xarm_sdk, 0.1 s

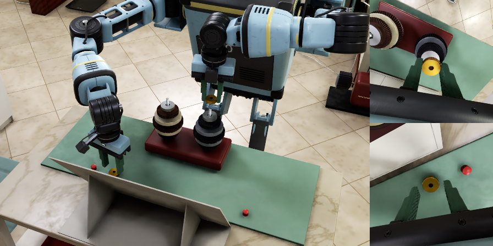R 587 -215 908, 0 -1 -100, -18 -98 1, 44. L 396 16 1087, 0 -1 -100, -18 98 -1, 31. Camera 1331 299 1819, -71 -28 -65, -36 93 0
right.set_servo_cartesian([587.3, -214.8, 908.0, 179.3, 0.1, -10.2])
right.set_gripper_position(337)
left.set_servo_cartesian([395.6, 16.4, 1087.2, -179.2, -0.1, -169.7])
left.set_gripper_position(239)

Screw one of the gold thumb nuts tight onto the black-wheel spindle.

right.set_servo_cartesian([587.2, -214.8, 908.3, 179.3, 0.1, -10.3])
left.set_servo_cartesian([402.8, 17.1, 1081.2, -179.2, -0.1, -169.7])
left.set_gripper_position(0)
